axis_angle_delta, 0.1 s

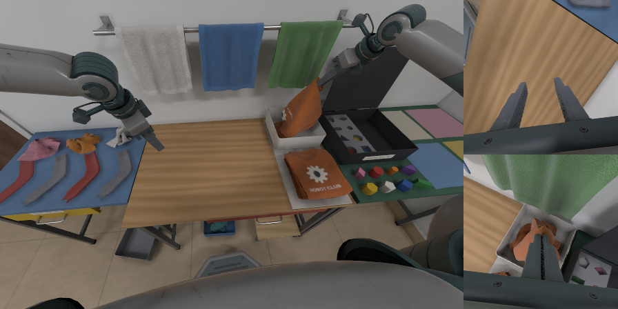R 694 -476 345, 54 14 -83, 25 -97 1, 2. L 546 181 272, 23 -6 -97, 85 50 17, 51. Base. Camera 129 -14 686, 60 -10 -79, -17 -99 0

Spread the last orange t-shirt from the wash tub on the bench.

right position: -0.6 1.0 3.1; rotation: 0.20 -0.96 0.17 2.9; gripper: 0.0
left position: 0.0 0.0 0.0
base: 0.0 0.0 0.0
